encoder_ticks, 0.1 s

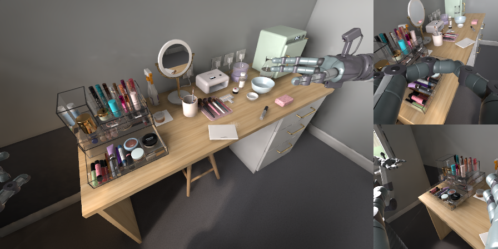R joints 62 26 -14 91 121 -87 57, 614 -94 417, -17 98 -7, 97 15 -21, 126, tips 0 -75 146, 12 74 147, -12 74 147. L joints 8 4 101 143 -74 114 -135, 232 423 345, 94 -26 -24, -31 -93 -19, 36, tips 0 28 145, 12 14 126, -12 -64 146. Torso joints 199. Camera 180 26 621, 67 24 -70, 29 -96 -5
2749,2341,1892,3085,3420,1061,2695,126,0,-75,146,12,74,147,-12,74,147,2141,2092,3194,3672,1204,3347,516,36,0,28,145,12,14,126,-12,-64,146,199

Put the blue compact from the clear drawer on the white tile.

2749,2340,1891,3084,3420,1061,2695,126,0,-75,146,12,74,147,-12,74,147,2131,2130,3129,3656,1161,3323,559,37,0,29,145,12,14,124,-12,-64,146,199
